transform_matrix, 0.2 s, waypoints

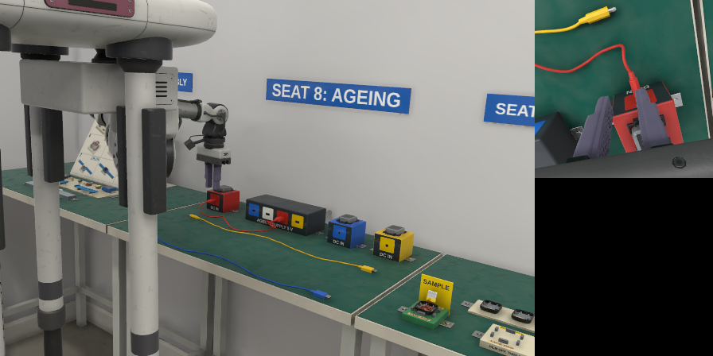R 743 292 94, 0 0 -100, 8 100 0, 24. Base. Camera -433 -840 466, 77 60 -21, 62 -78 5
matrix: -0.997 0.083 -0.001 0.743 0.083 0.997 0.004 0.292 0.001 0.004 -1.000 0.094; gripper: 0.024
base: 0.000 0.000 0.000

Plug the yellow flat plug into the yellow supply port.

matrix: -0.895 0.445 -0.004 0.723 0.445 0.895 0.001 0.152 0.004 -0.001 -1.000 0.112; gripper: 0.029
